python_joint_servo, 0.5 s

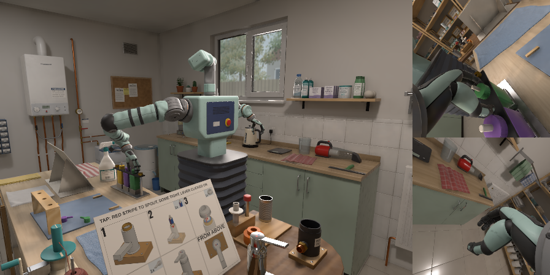R joints 58 15 105 139 -40 -94 23, 27 -562 290, 0 0 -100, -72 -69 0, 40, tips 12 13 104, 18 66 105, 3 66 105. L joints 48 69 -72 99 140 -111 -98, 293 329 145, 0 -1 -100, 99 17 0, 48, tips 13 -13 104, 18 -74 105, 3 -73 106. Torso joints 456. Base. Camera -973 1002 571, 69 -70 -17, -71 -70 -1
right.servo_j([1.017, 0.257, 1.829, 2.432, -0.691, -1.634, 0.398])
right.gripper.move(0.040)
right.move_thumb(0.012, 0.013, 0.104)
right.move_index(0.018, 0.066, 0.105)
right.move_middle(0.003, 0.066, 0.105)
left.servo_j([0.834, 1.208, -1.256, 1.735, 2.447, -1.937, -1.709])
left.gripper.move(0.048)
left.move_thumb(0.013, -0.013, 0.104)
left.move_index(0.018, -0.074, 0.105)
left.move_middle(0.003, -0.073, 0.106)
torso.move(0.456)
base.move(0.000, 0.000, 0.000)

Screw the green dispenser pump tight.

right.servo_j([1.018, 0.253, 1.826, 2.431, -0.697, -1.632, 0.403])
left.servo_j([0.842, 1.200, -1.255, 1.716, 2.447, -1.945, -1.714])
left.gripper.move(0.023)
left.move_thumb(0.013, -0.012, 0.104)
left.move_index(0.017, -0.050, 0.102)
left.move_middle(0.004, -0.052, 0.102)
